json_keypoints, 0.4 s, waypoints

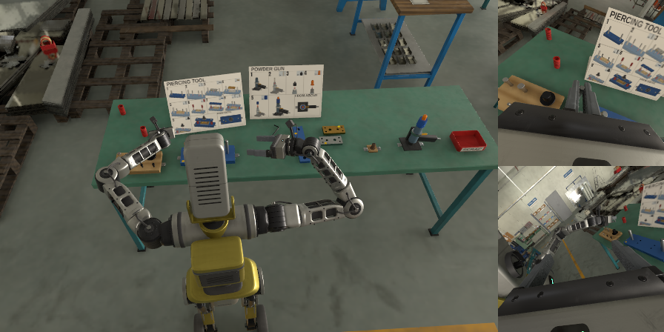R 289 -182 500, 37 91 -20, 83 -42 -36, 110. L 674 219 240, 84 12 -53, 14 -99 0, 9. Base. Camera -591 -47 1518, 61 -8 -79, -13 -99 -1
{"right": {"points": [244.3, -290.5, 524.3, 234.5, -154.4, 523.4, 342.6, -209.0, 476.1]}, "left": {"points": [573.4, 205.5, 303.8, 675.8, 205.3, 239.7, 671.9, 233.6, 239.6]}, "base": [0.0, 0.0, 0.000]}

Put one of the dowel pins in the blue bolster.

{"right": {"points": [244.1, -290.9, 524.7, 234.2, -154.8, 524.1, 342.4, -209.3, 476.7]}, "left": {"points": [586.2, 101.5, 291.5, 687.8, 95.2, 227.2, 686.9, 115.4, 227.0]}}
